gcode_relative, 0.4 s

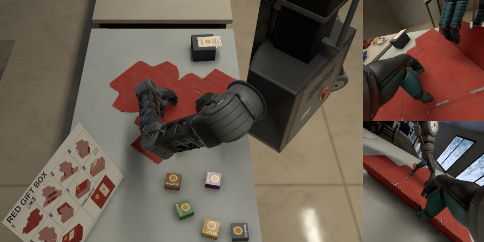R 348 -85 66, 21 3 -98, 96 18 21, 42, tips 15 18 124, 21 75 126, 4 75 125, -12 75 122. L 504 -25 32, -7 0 -100, -12 99 0, 72, tips 15 -3 125, 21 -90 125, 4 -91 125, -12 -92 122. Base. Camera -321 872 1416, 41 -49 -77, -76 -65 1

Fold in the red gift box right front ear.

T1 G91 G1 X-6.6 Y-31.0 Z-1.4 A-0.2 B-0.5 C7.7 S41.4
T2 G91 G1 X-3.3 Y-2.9 Z-32.7 A0.0 B0.0 C0.0 S72.6
